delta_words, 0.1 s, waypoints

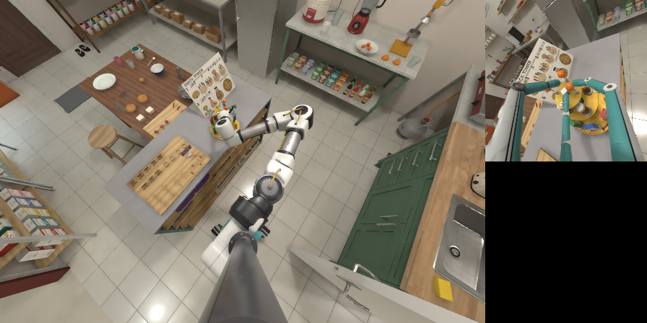R -108 818 690, -7 51 86, 37 81 -45, 29, tips 0 -21 200, 18 10 200, -18 10 200. Base. Head -50 68. Camera 1118, 0 93 37, 100 0 0

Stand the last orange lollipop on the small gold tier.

R up 50 near 4 tipaway 0 open 1t500500500i500500500m500500500 B500500500 E500500
